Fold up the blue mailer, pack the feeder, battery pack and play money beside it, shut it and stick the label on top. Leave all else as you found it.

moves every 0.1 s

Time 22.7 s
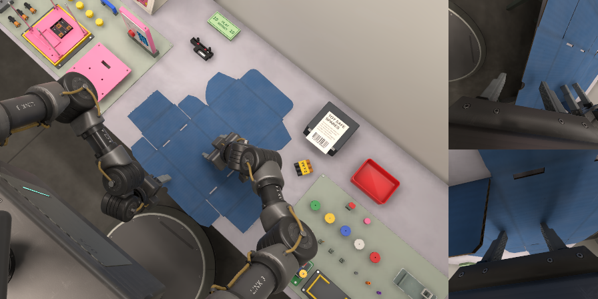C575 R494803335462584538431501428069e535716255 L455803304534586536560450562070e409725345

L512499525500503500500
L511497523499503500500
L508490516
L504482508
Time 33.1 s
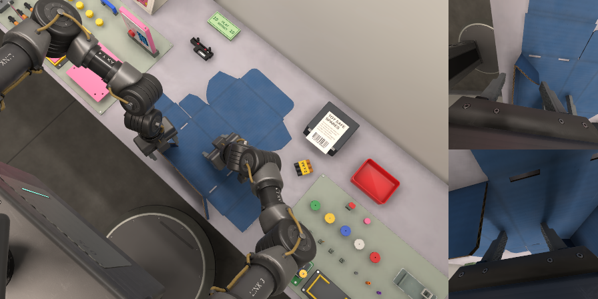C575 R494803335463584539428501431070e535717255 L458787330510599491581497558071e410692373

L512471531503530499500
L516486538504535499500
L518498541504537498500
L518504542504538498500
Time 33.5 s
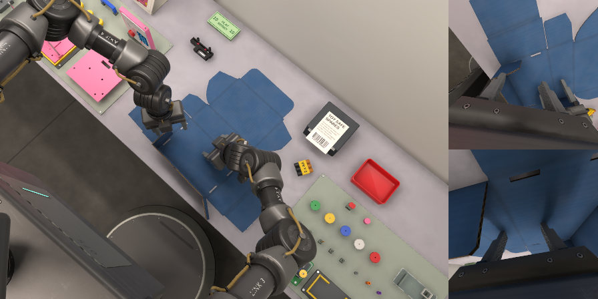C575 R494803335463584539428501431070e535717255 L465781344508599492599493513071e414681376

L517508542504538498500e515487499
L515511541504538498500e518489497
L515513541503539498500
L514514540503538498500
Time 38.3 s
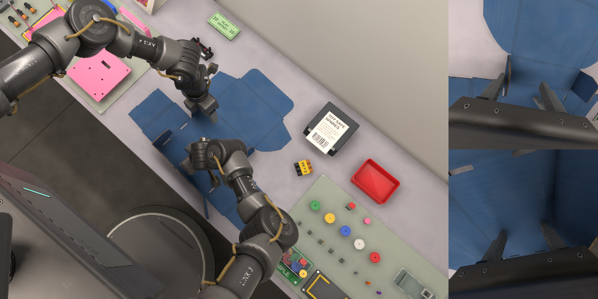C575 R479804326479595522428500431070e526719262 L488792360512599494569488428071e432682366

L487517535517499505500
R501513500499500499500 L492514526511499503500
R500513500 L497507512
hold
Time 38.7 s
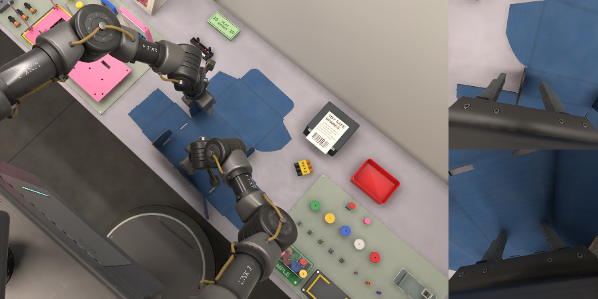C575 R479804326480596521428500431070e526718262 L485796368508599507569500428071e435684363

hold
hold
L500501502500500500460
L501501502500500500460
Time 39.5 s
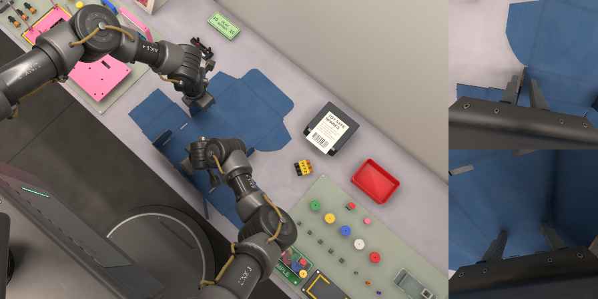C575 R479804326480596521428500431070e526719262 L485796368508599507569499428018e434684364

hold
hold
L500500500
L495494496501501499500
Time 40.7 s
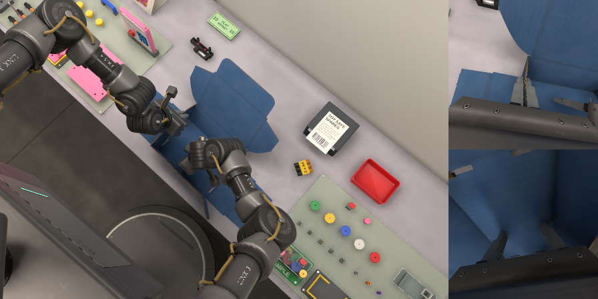C575 R478804326479596521429500430070e526718262 L471792355539584539570500429003e413690373

L486531482505503494500e485531489
L494525490502504498500e494519492
L500518497e499508496
hold
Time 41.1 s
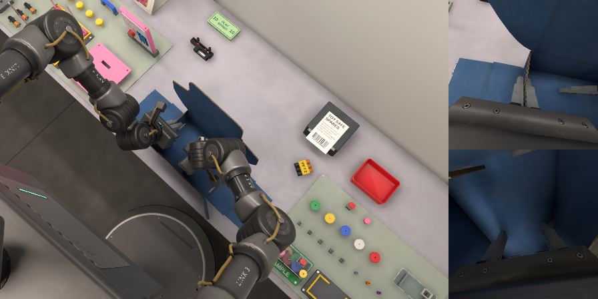C575 R478804326479596521429500430070e526718262 L467796352544579543569501428003e409697370

hold
hold
R503505500500502499482 L505510502
R505497498500500498500
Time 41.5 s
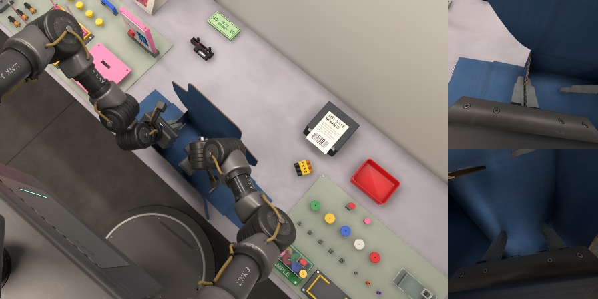C575 R478803326480596521428501430070e526719262 L467797352544579542569500428002e409698370

R512491489504486491500e516491497
R519486482508470483500
R519488477506459478500
R516493478502456476500
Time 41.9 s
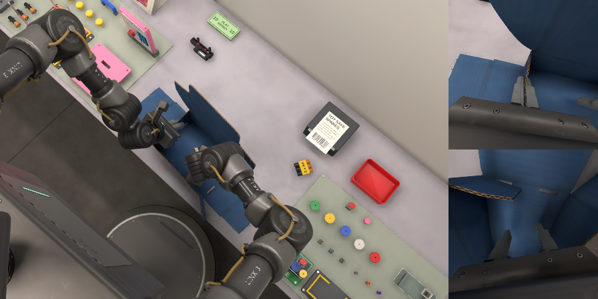C575 R485799318494597523465520408052e533714261 L468797352544579542569500427002e410697370

R515498480499456476500 L499508501
R516500480499456475500
R516501480499457475500e499485517
R517501480498457475500
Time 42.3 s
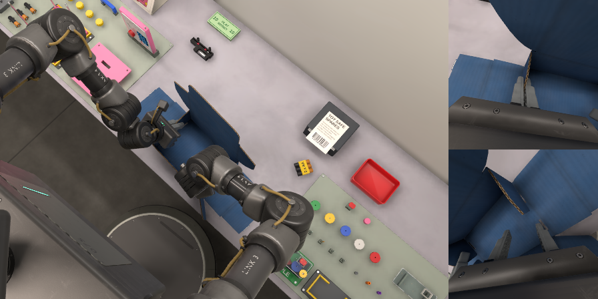C575 R491798309514596524532519407052e534707267 L468797352544579542568500427002e410697370

R523505484496460476500
R530510491495465477500
R532514506496478485500
R528514516 L500508500
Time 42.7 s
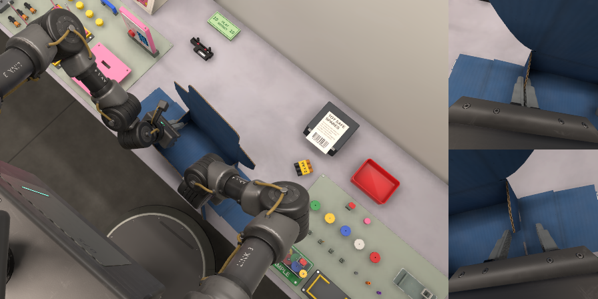C575 R502802308528592528569501428052e533703272 L468797352544579542568500427002e410697370

R518509515
hold
R501502502
hold
R500502501500500500500
hold
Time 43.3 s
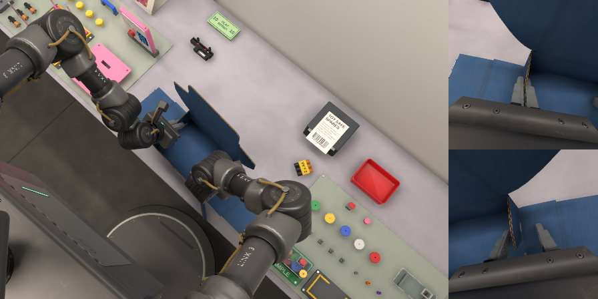C575 R505803310529592527569500428052e534702272 L468797352544579542568500427002e410697370

hold
R501502499500502501460
R501503498500503501460
R502506498500502500460
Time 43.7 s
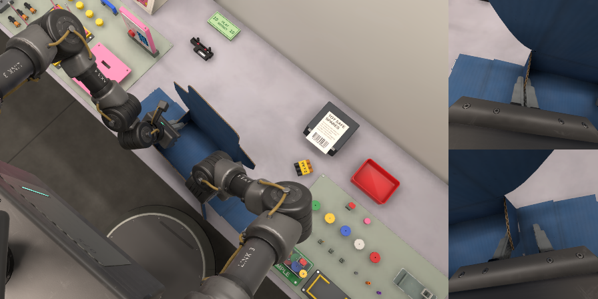C575 R505803309529592527567500426035e535702272 L468797352544579542568500427002e410697370

R500509501500501501460
L500507501
hold
R500510501
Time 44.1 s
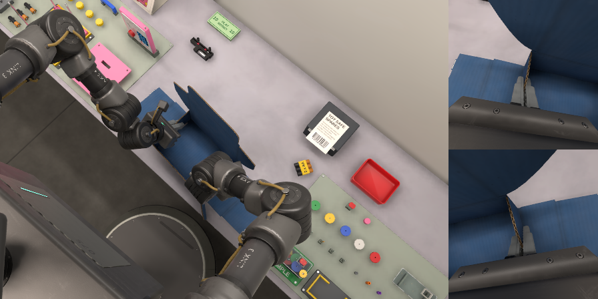C575 R505803310529592528568501427003e535702272 L468797352544579542568500427002e410697370

hold
hold
L500507501497500502512
hold
hold
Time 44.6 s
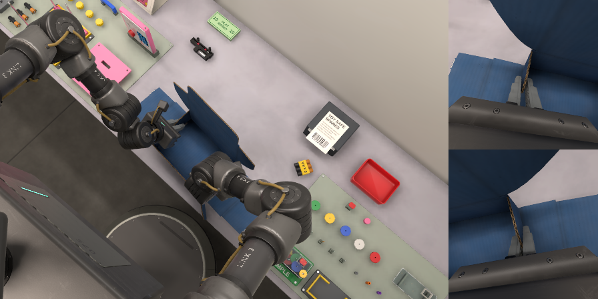C575 R505803310529592528569501427003e535702272 L468798352544580541568500427014e409698370

hold
L499494501499500501500e492500503
L498477499499501502500e479497508
L495462502497501503500
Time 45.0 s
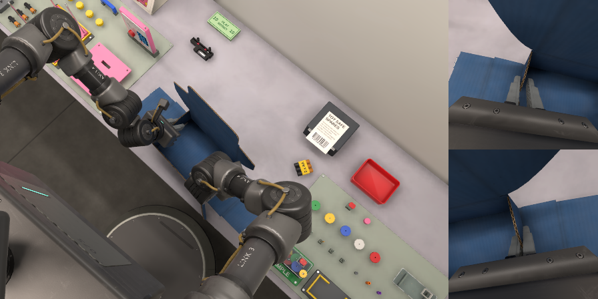C575 R505803310529592528569501427003e535702272 L467794351542582539568500427014e405698372

L488457508496501504500
L478466518495501505500
L468482527494501507500
L461498533492500509500
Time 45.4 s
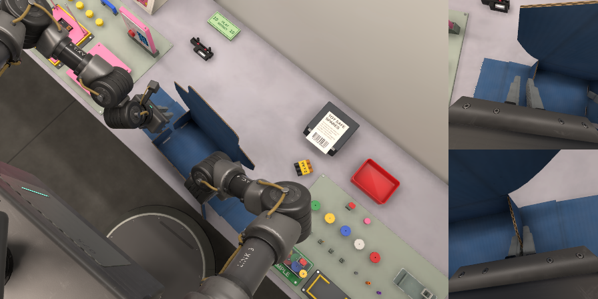C575 R505803310529592528569501427002e534702272 L459781357537587533567500426014e392690378

L459508536490500511500
L463514534488500513500
L470517530488500514500
L476519525487500514500
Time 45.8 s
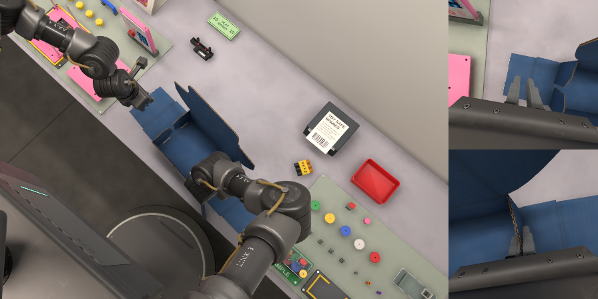C575 R505803310529592528568501427002e535702272 L444785370522596519567500426014e383683382

L478520524487500514500
L480523522488500513500
R503509498500502502500 L483528518489500512500
R503509498500502503500 L489533512492500509500
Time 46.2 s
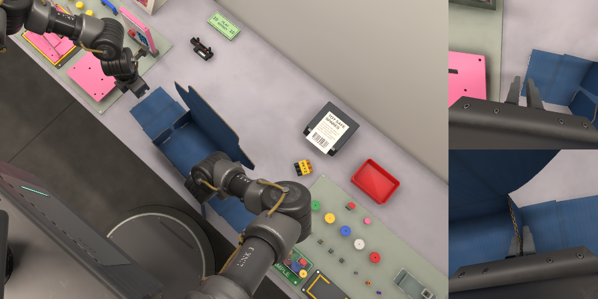C575 R505803310529592528568501427002e535702272 L435794379504600503567499426014e387684381

R503509498501502503500 L496534506e519519491
L502527499e514515492
R503509499500502502500 L507514494
R503509499499502501500 L509501493500500499500
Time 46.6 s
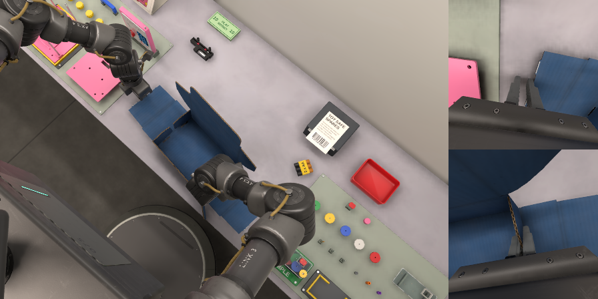C575 R505803310527591530568504427002e536702271 L435805379500600500567500426013e393690378

R502509499498502500500 L508492494498500498500
R502509499497502500500 L510486494495500495500
R501509499497502500500 L511483492491500491500
L512483490489500488500
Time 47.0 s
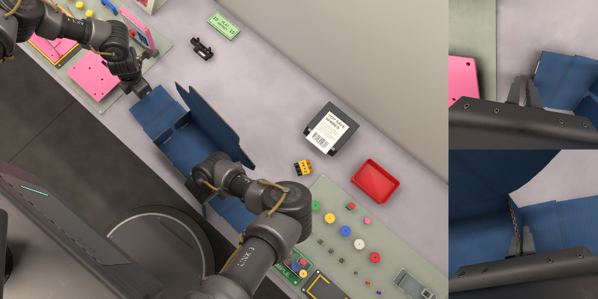C575 R505803310529592528568500427002e535702272 L436800378505600494567492426013e389687380

R501509499499502501500 L513485490489500486500
L512490492492500488500
hold
L506499498498500497500
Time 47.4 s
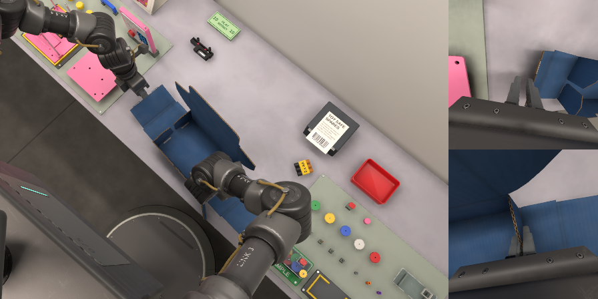C575 R505803310529592528568500427002e535702272 L439796375519597484565475428014e381686381

hold
hold
L507500497496500493540
L511498495492499486500
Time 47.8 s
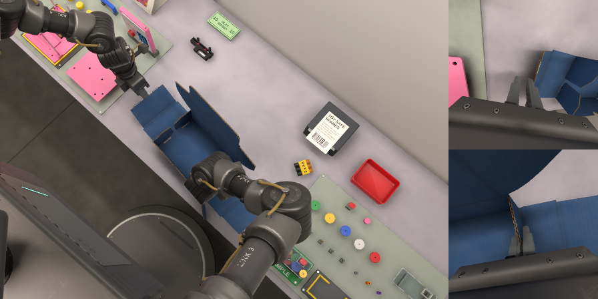C575 R505803310529592528568500427002e535702272 L440795375522596481563471428014e380686381

L511497494490499482500
L512496494489499481500
L514496491489500481500
L518496488489500482500
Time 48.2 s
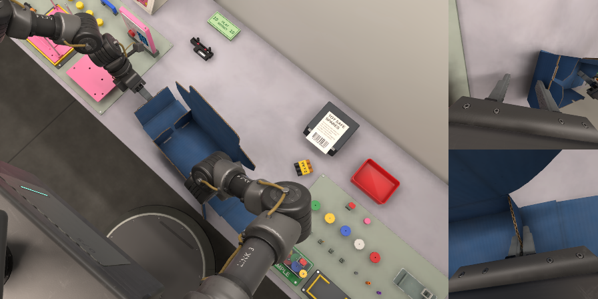C575 R505803310529592528568500427002e535702272 L444794372545583468554446435053e372690378

L521497485490499482500
L523498484490499482500
L524501482490499482500
L524502481491499484500
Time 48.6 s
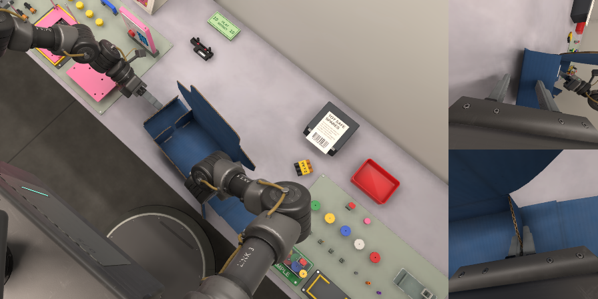C575 R505803310530592527567500426002e534702272 L452792365564564457538426445053e370698374

L521503479494499489500
L518501479499499494500
L519492478506497501500
L521483479513495505500
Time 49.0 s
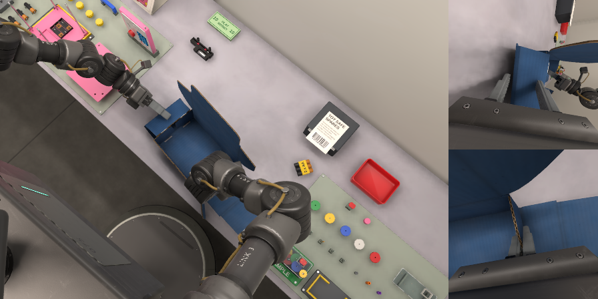C575 R505803310530592527567500426002e534702272 L459792356570557457531421447054e370703371

L525481480517494507500
L526487480517494507500e507495505
L522496484517495507500e515500503
L517503490517495508500
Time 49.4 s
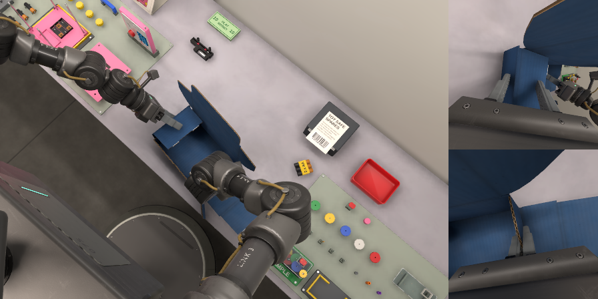C575 R505803310529592528567501426002e535703272 L468786348567570478543439434054e371701373

L510509496517495510500
L508510498516494510500
L507513499516495511500
L506514499516495512500
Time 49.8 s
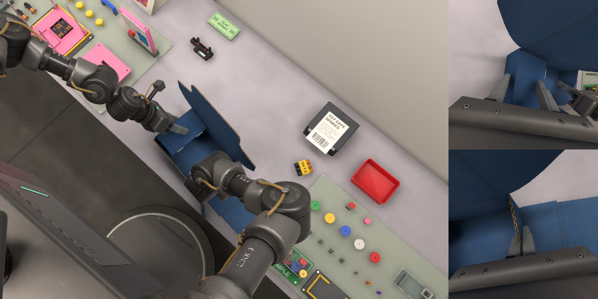C575 R505803310530592527567500426002e534703272 L470789347558582502555462426054e378703372

L506515500515495512500
L506515501514495512500
L505515501514495512500
L505514501514496512500
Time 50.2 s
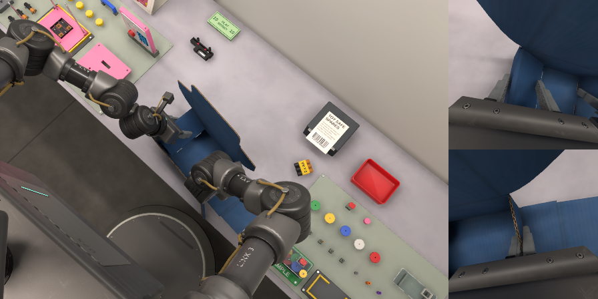C575 R505803310530592527567500426002e534703272 L471793347543587524565489425054e391708368

L504511500509498508500
hold
hold
hold
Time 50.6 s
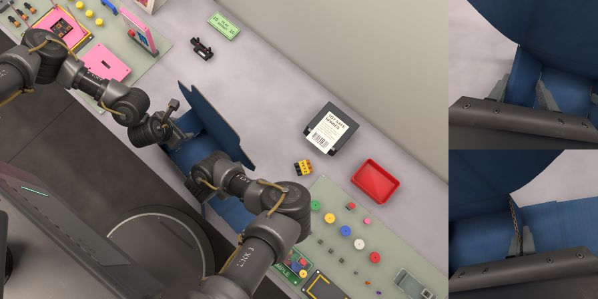C575 R505803310530592527567500426002e534703272 L472795347536587533567500426055e397710365

hold
L499505503499500500490
L496506506499500500490
L496511506500500500490
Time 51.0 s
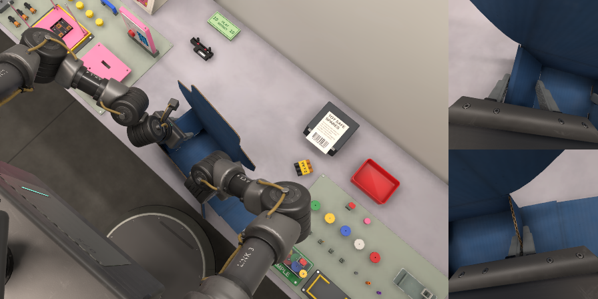C575 R505803310530592527567500426002e534703272 L471796348536587532567500426049e396710366

L497513505500500500482
L499511503
R501509499
L502504499500499501497
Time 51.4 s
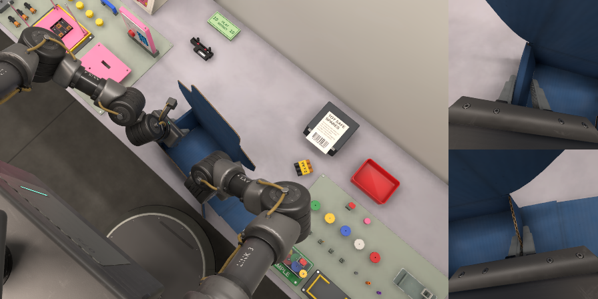C575 R505803310530592527567500426002e534703272 L470799350537587532567499425032e395710366

L503503499
hold
hold
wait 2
R502501501500500500500 L502501501
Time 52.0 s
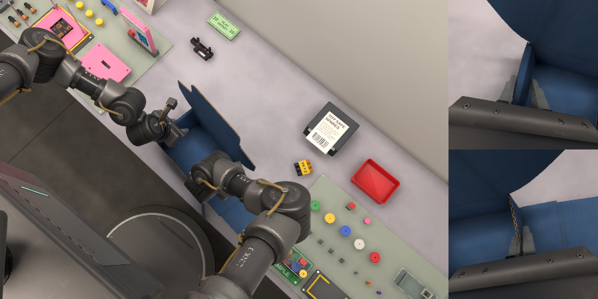C575 R505803310530592527567500426002e534703272 L470799350536587533567500426030e395710365

hold
hold
hold
hold
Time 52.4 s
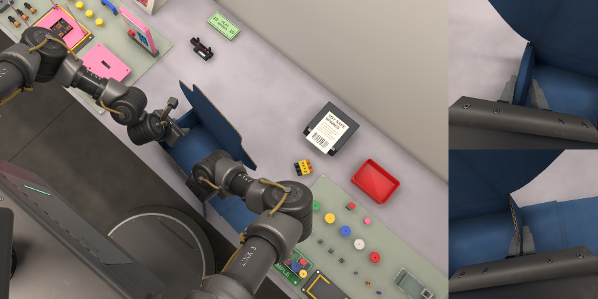C575 R506803310529592527567500426002e535702272 L470799350536588532567500426029e395710366

R498505500500501500500 L499501502500501500490
R498508500500503501500 L499501504500501500490
L498501507501501501490
L498502507501501501490
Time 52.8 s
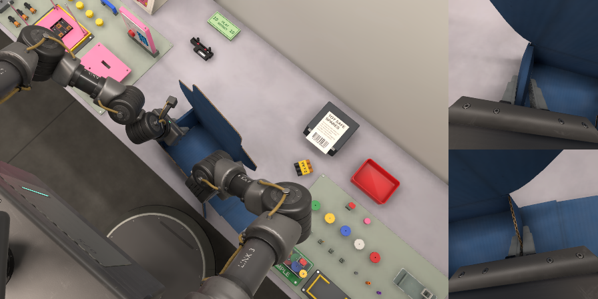C575 R506803310530592527566500425002e534703272 L470798350538587531566498425024e394709366

L499502507501501502490
L499502505501500502490
L500503503502499502491
L500503502502499501493
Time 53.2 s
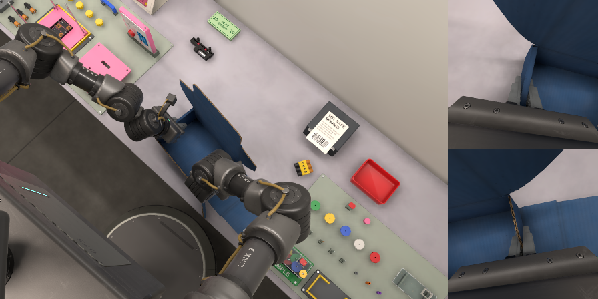C575 R506803310530592527566500425002e534703272 L469798352538587531565499424010e394708367

L501503500501499501495
L502503500500499501495
hold
hold
hold
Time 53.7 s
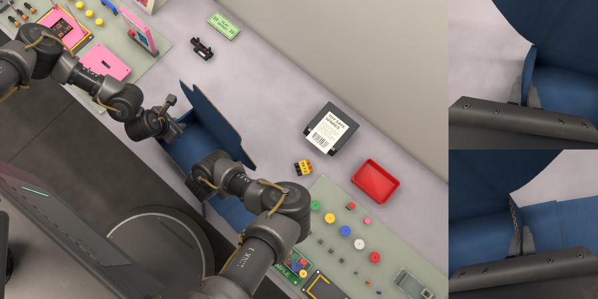C575 R506803310530592527566500425002e534703272 L469798352537587531564500424009e394708367

L502504500500498500507
L502505500
L502509500
L502513500
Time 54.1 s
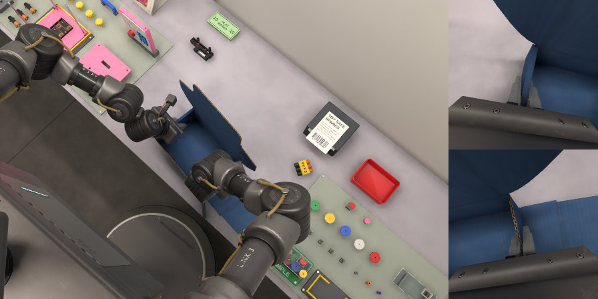C575 R506803310530592527566500425002e534703272 L469799352537587532565500424010e394708367

L502516500
L501517500500499501500
L501517500
L502517500
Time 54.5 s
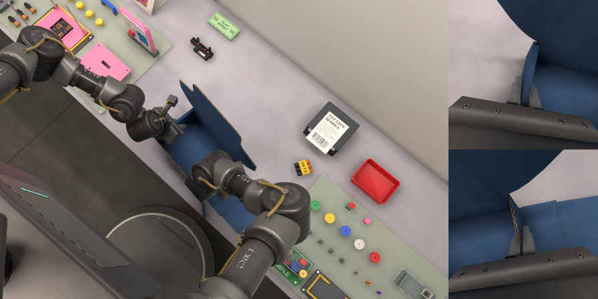C575 R506803310530591527566500425002e534703272 L469801352536588531565500424010e395709366

L502517501
hold
hold
hold
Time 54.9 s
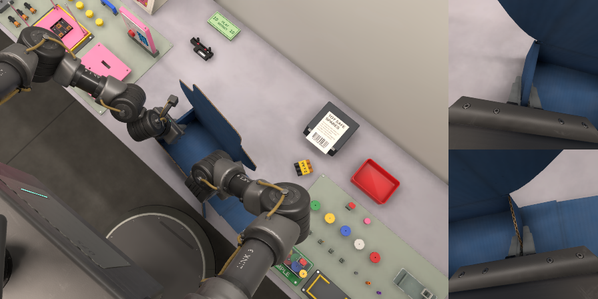C575 R506803310530591527566500425002e534703272 L469801352535589530565500424010e395709366

hold
R498508500499501501512 L503515501502499498509
L503515501502499498490
hold
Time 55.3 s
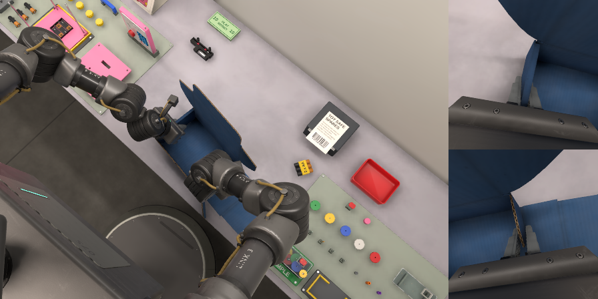C575 R505803310530591527566500424013e534703272 L469801352534589530565500424010e395709366

R500509499499500501500 L503515501502499497509
R498499496498500502500 L503514501503499497490
R492483492496501504500 L503514501503499497497
R487464490495502506500 L504512503503500497500
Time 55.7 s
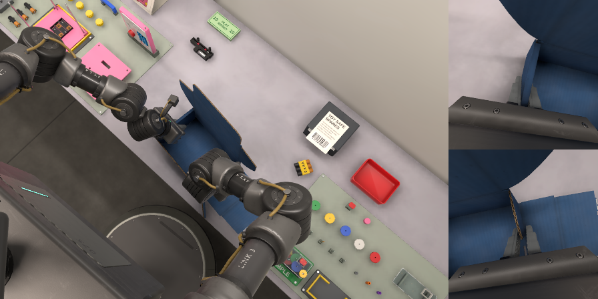C575 R503799308527593524565500424014e535703272 L469801352534589529565500424009e395710366

R483451489495502507500e506473515 L506509505503501497495
R478455485494502509500e504463523 L507507506503502497500
R472468480493501513500e506467517
R464483475493500517500e510485501 L505507506
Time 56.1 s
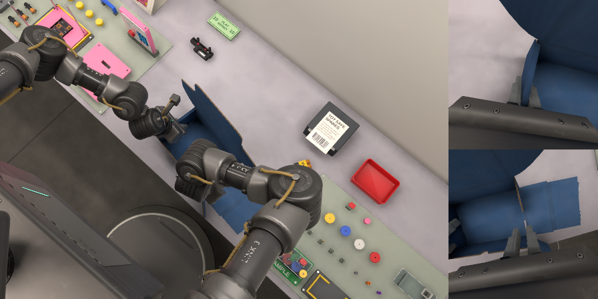C575 R493783301514598517564504423014e537691278 L470801352535589528563500423009e396709366

R460492472494499519500
R463506472497499517500e512522474
R472524474500499513500e510535465
R484539478503499508500
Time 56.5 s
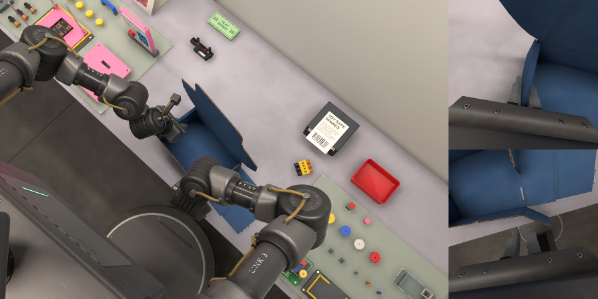C575 R479788290493599515563516424014e542698269 L470801353535589528563500423009e396709366

R495545482505500504500
R510537485505500501500
R527520488504501499500
R540508496503501498500
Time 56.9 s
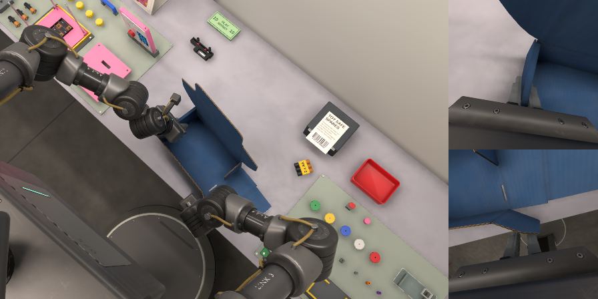C575 R485800284493598520562521425014e546707254 L470801353534590528563500423009e396709366

R543504507503500497500
R537502521503500496500e513486497
R527499533502501495500
R514495540499501495500
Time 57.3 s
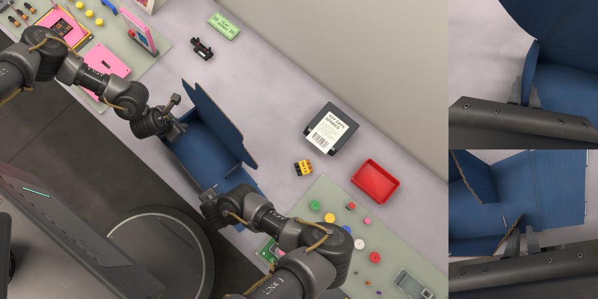C575 R498800292498597523563519425014e552702251 L470801353534590529564500423009e396709366

R501489543496501494500
R486486539493501494500
R473486531491501496500
R465489520491500499500
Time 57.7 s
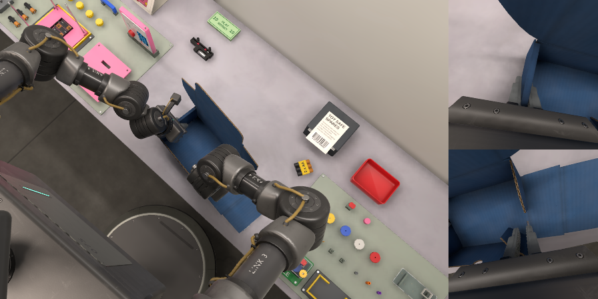C575 R492795306504599514563508423014e541699268 L470801353534590528564500423009e396709366

R462494508492500502500
R470499499495500503500
R484501498497500502500
hold
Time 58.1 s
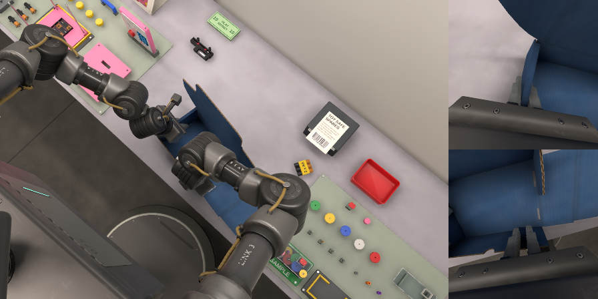C575 R483794306502600508563505423014e532700276 L471801352535589528561500421009e396708367

hold
R499484502e505488505
R505469500500500500500
R518467490499500499500e521471503
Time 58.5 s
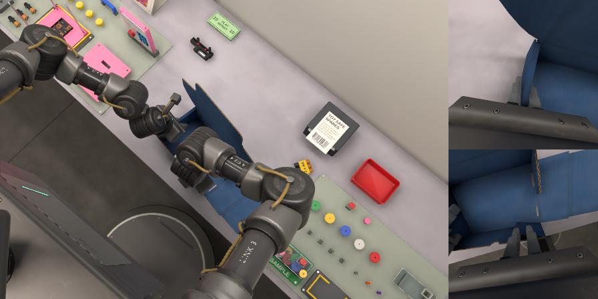C575 R484786306502600508563505423014e534696277 L470801353535589528563500422009e396708366

R531479478e529472494
R539490469498500499500
R541497466498500498500
R541502466
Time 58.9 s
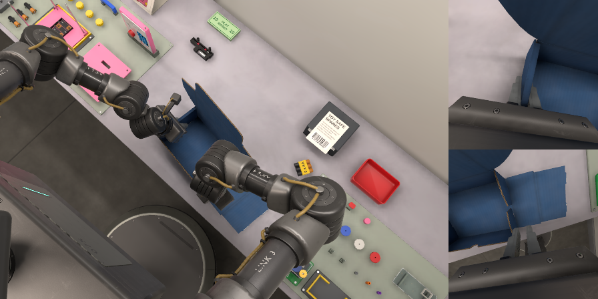C575 R499782293504600506563502423014e546688271 L470801353534589528563500423009e396709366

R541504467
R542510469498500500500
R543515472497500501500
R543519476497500502500
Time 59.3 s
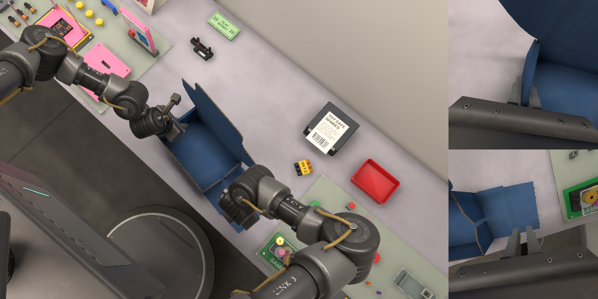C575 R515786280504600503563500422014e559688254 L470801353534590528563500423009e396709366

R542522478498500503500
R536529481498500503500 L502507502502500495500
R529535485498500502500
R517536493 L502507502501500494500
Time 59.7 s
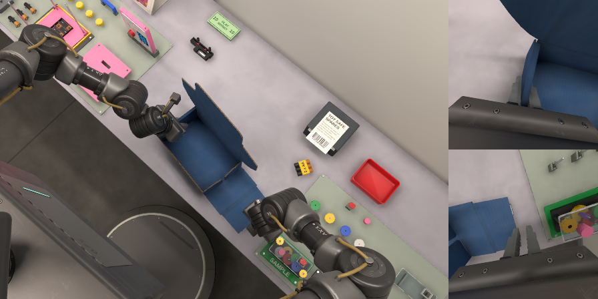C575 R529798272500600500563500423014e564690239 L470801353535589528563499423009e396708367

R506531500
R497519506
R493507509
R494495509502500501500
